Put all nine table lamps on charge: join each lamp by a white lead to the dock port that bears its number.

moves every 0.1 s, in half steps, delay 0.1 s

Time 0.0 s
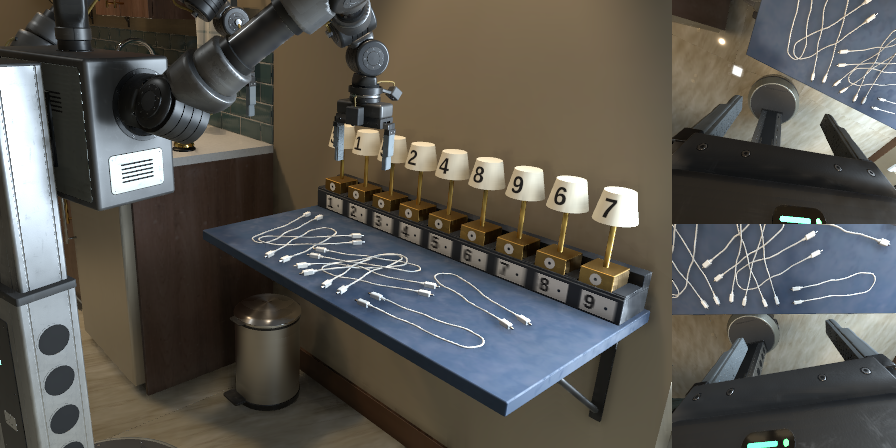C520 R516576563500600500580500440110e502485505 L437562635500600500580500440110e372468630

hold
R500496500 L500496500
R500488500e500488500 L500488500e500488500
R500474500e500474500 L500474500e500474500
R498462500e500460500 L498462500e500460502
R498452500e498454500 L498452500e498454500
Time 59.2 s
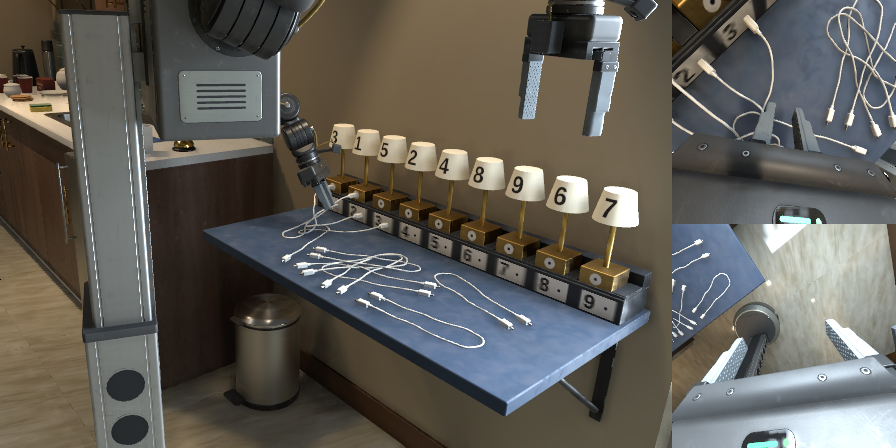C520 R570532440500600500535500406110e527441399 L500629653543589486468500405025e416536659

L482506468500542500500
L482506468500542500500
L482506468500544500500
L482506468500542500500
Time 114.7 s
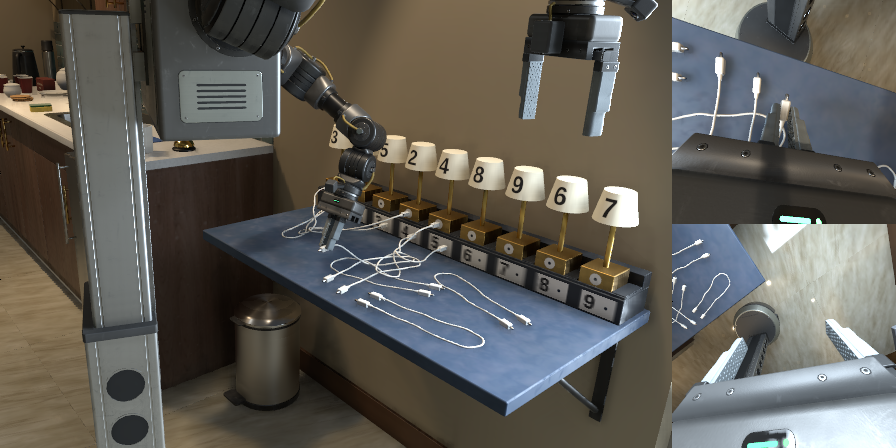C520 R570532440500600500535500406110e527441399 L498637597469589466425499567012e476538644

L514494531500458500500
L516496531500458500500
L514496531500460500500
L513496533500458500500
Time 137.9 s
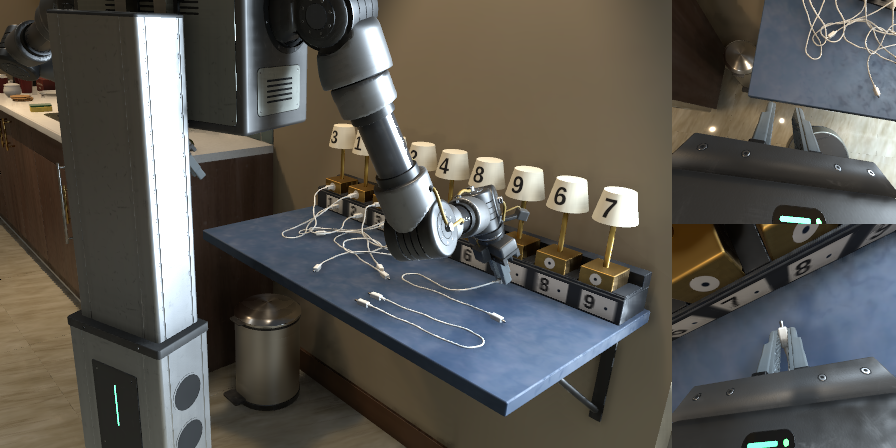C520 R601642569539589522550500413012e538586491 L413604636545582535561500421025e319528614

R521514538502476500500
R525516536502488500500
hold
R506502506
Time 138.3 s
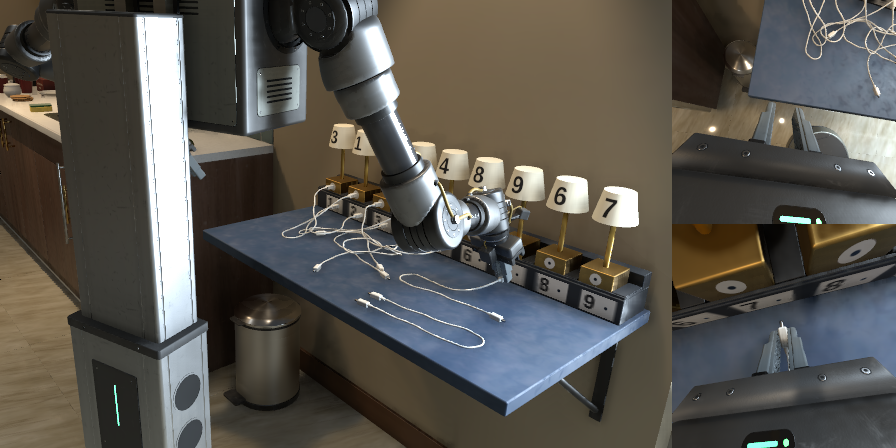C520 R604645576535589529564500423012e542584497 L413604636545582535561500421025e319528614

hold
hold
R510498501
R520498504
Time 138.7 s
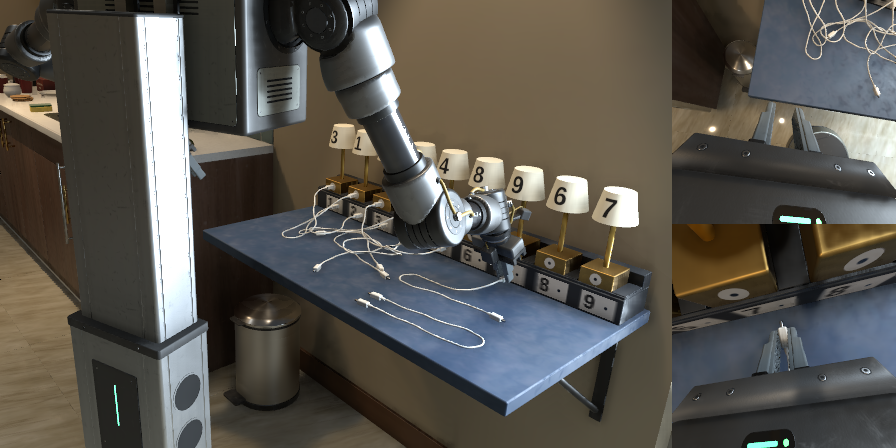C520 R605645577535589530565500424012e543583498 L413604636545582535561500421025e319528614

R525496508
R521498512
R517498511
R515500513
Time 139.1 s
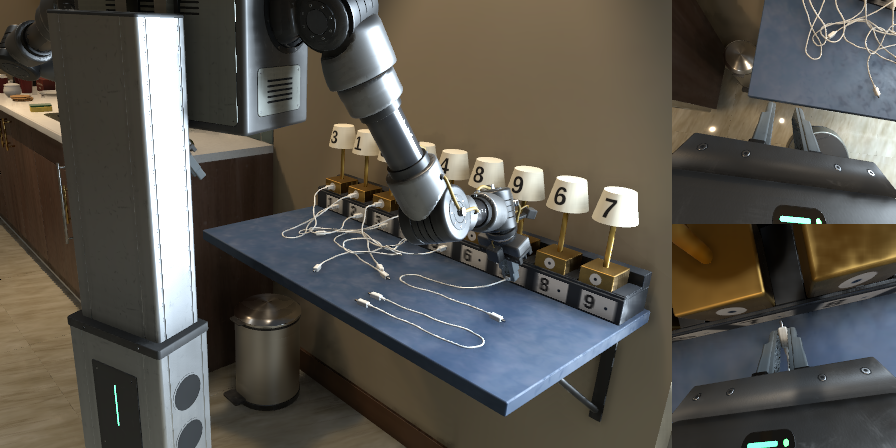C520 R609645578535589530565500424012e546581502 L414604636545582535561500421025e319528614

R517500513
R523500514
R519500512
hold
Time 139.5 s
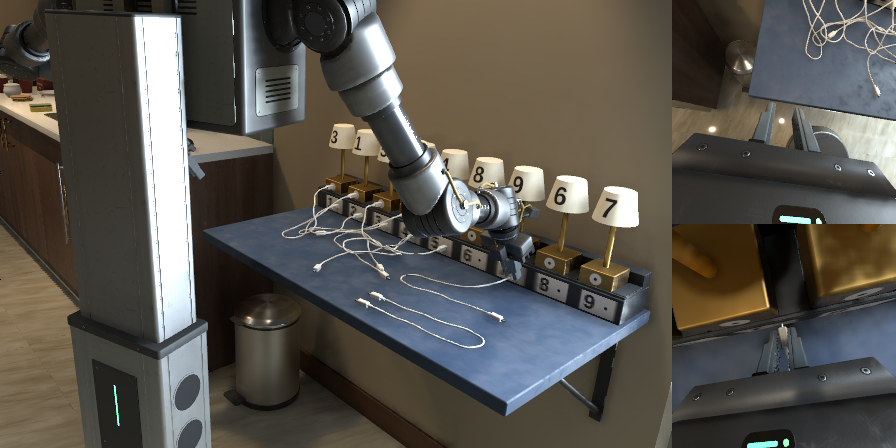C520 R611645580534589529565500424012e547580504 L413604636546582535561500421025e319528614

hold
hold
R506500500
R500500498500502498513
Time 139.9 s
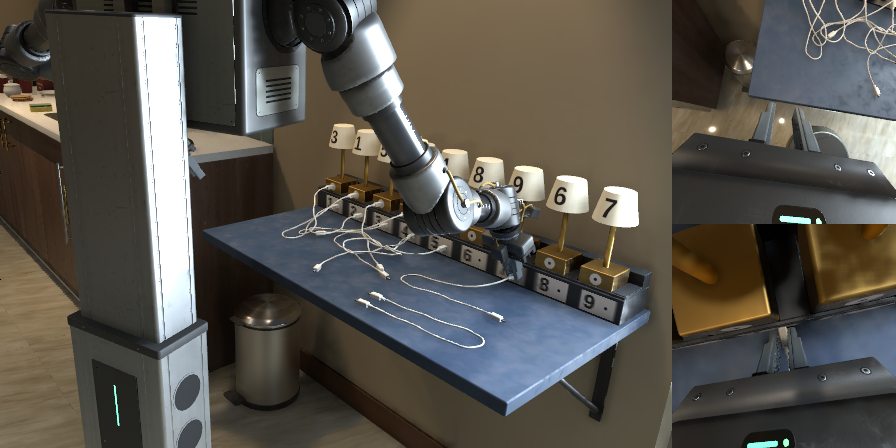C520 R611645581534589529565500424012e548580505 L413604636545582535561500421025e319528614

R498500498
R498500498500500500500
hold
R496496498
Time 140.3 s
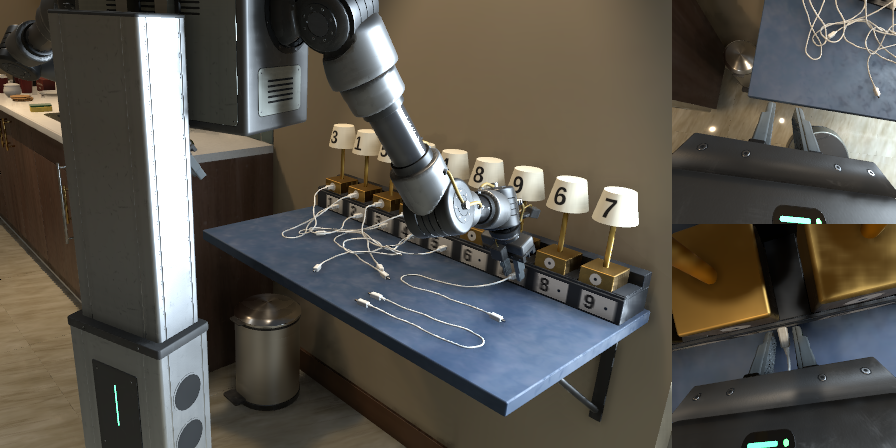C520 R611645580535589529565500424025e547580504 L414604636545582535561500421025e319528614

R491480491500504500500
R483464483500510500500
R478466472500522500500
R478480468500532500500
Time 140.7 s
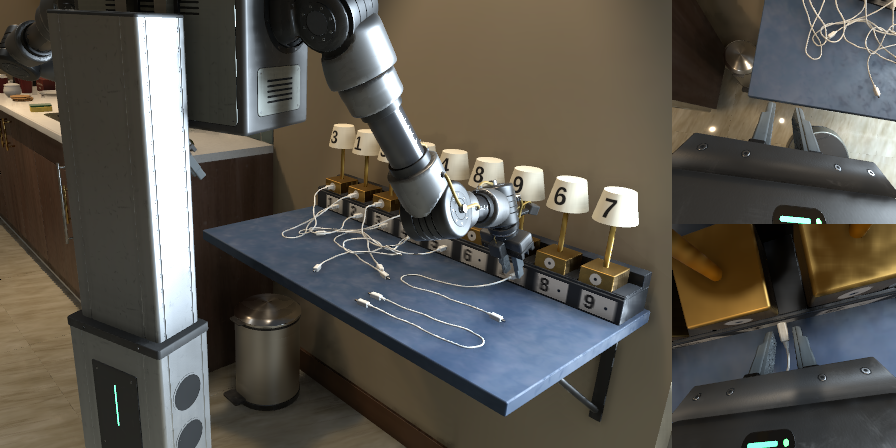C520 R609640578536589528561500421025e544583500 L414605636545582535561500421025e319528614

R479492466500538500500
R480496470500540500500
R480500468500540500500
R480500468500540500500
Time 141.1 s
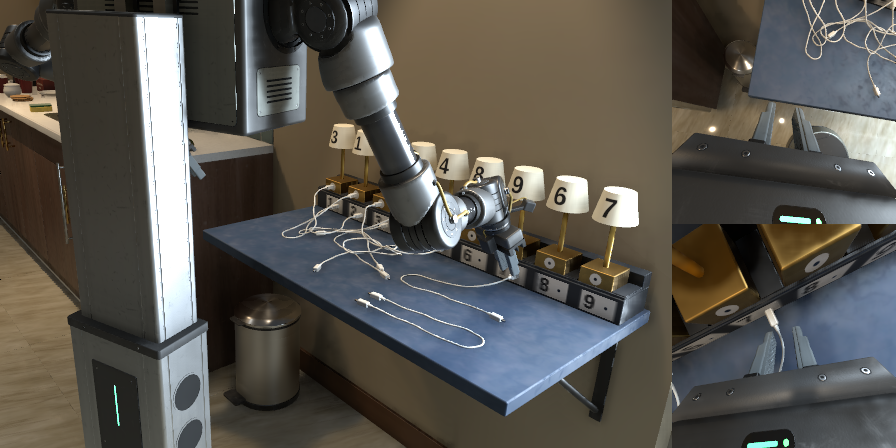C520 R605639572541589519542500409025e541585497 L413604636545582535561500421025e319528614

R481500466500540500500
R480498468500540500500
R482498468498540500500
R480500468498540500500
